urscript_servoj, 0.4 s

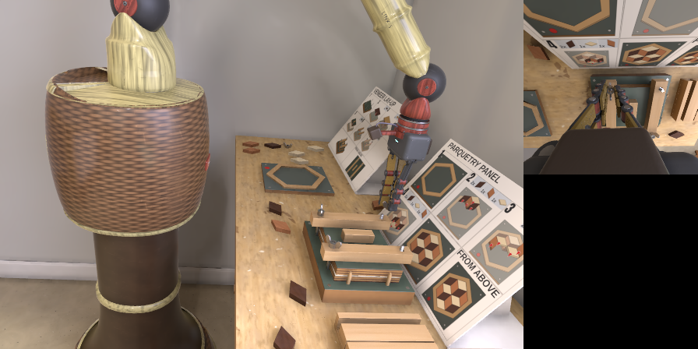R joints 13 32 42 67 0 39 -19, 660 -147 143, 0 0 -100, 11 -99 0, 13. Torso joints 395. Base. Camera 326 -933 556, 3 90 -43, 99 2 10
servoj([0.2300, 0.5582, 0.7324, 1.1662, -0.0030, 0.6737, -0.3395])
rq_move(230)
set_torso([0.395])
set_base([0.000, 0.000, 0.0000])

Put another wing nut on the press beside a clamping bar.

servoj([0.2330, 0.5540, 0.7362, 1.1744, 0.0018, 0.6749, -0.3465])
rq_move(255)
